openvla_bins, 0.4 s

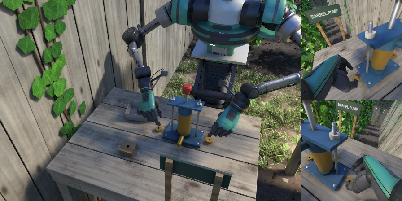R 40 84 1121, 44 75 48, -22 62 -76, 24, tips 15 20 124, 15 73 126, 6 43 74, -10 40 66, -21 39 59. L 256 127 1055, -33 58 74, 49 -57 66, 20, tips 15 -22 124, 15 -72 125, 6 -43 73, -10 -40 65, -21 -39 59. Base. Camera 833, -3 -78 -62

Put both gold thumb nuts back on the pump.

129 144 140 128 127 128 56 128 128 128 128 128 128 128 128 129 128 128 128 128 128 129 128 144 141 128 128 128 54 128 127 128 128 128 128 128 128 128 128 128 128 128 127 128 128 128 128
